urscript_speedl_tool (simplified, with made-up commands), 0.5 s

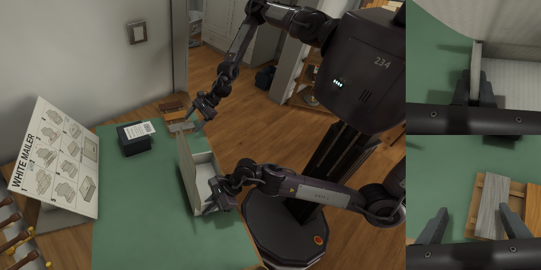R -9 687 768, -58 77 -25, -60 -21 77, 71. L 54 722 373, -53 83 -17, -30 0 95, 9. Base. Camera 1529, 4 70 71, 100 -6 0

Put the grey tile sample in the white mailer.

right: speedl(in_tool([0.030, 0.071, 0.013, 0.07, -0.45, 0.53]), a=5)
right: rq_move(90)
left: speedl(in_tool([-0.001, -0.001, 0.000, 0.00, 0.00, 0.00]), a=5)
left: rq_move(238)
set_base([0.000, 0.000, 0.000])
